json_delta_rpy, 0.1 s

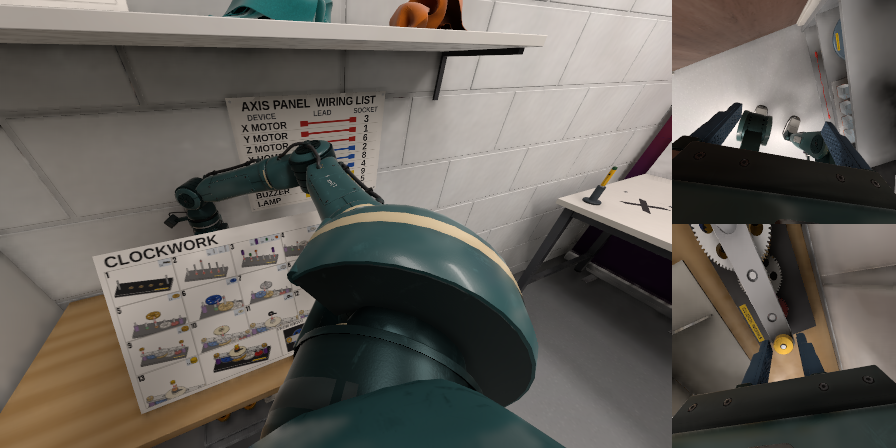R 513 -446 859, 0 0 -100, 51 -86 0, 35. L 292 112 664, 10 -6 -99, 13 -99 7, 110. Base. Head -72 34. Camera 56 -84 1315, 25 -79 -57, -95 -31 0

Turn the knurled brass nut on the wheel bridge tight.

{"right": {"rotation": {"roll": 0.0, "pitch": 0.0, "yaw": 11.0}}}
